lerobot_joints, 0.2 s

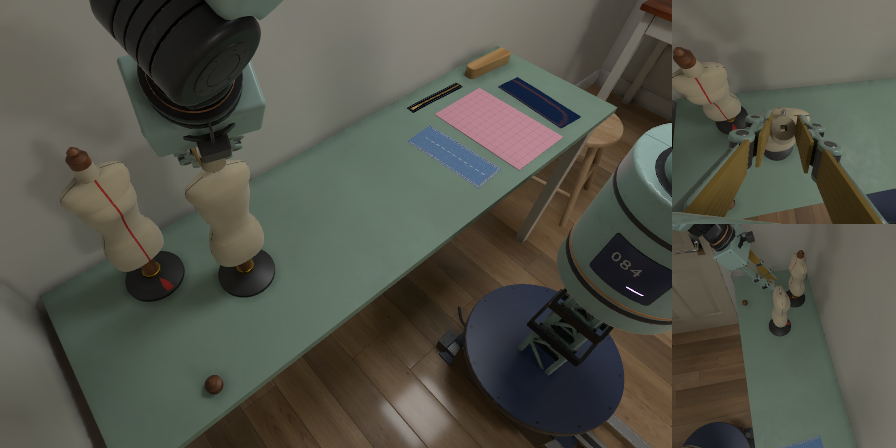R joints 26 36 99 -47 49 -67, 683 -521 426, -15 -54 -83, -96 27 0, 35. Torso joints 221. Camera 838 -38 858, -39 -47 -80, -77 64 0
{"j1.pos": 25.6, "j2.pos": 36.0, "j3.pos": 99.4, "j4.pos": -47.3, "j5.pos": 48.9, "j6.pos": -66.6, "grip.pos": 20, "t1.pos": 220.9}

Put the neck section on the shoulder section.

{"j1.pos": 27.2, "j2.pos": 36.3, "j3.pos": 98.7, "j4.pos": -47.6, "j5.pos": 48.1, "j6.pos": -67.8, "grip.pos": 14, "t1.pos": 220.9}
